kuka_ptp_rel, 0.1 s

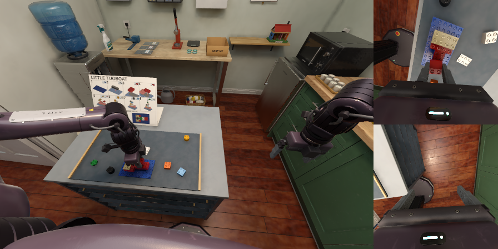R joints -38 125 28 112 -65 19 136, 439 -335 206, 0 0 -100, 0 -100 0, 110. L joints 98 64 -116 120 -72 -7 -110, 380 271 94, 0 0 -100, 96 27 0, 30. Torso joints 809. Base. Camera 133 12 668, 66 11 -75, 16 -99 0

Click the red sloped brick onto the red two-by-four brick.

L: PTP_REL {A1 -0.32, A2 -1.27, A3 -0.03, A4 -0.32, A5 0.29, A6 -0.08, A7 -3.35}
L: GRIP(0.0)
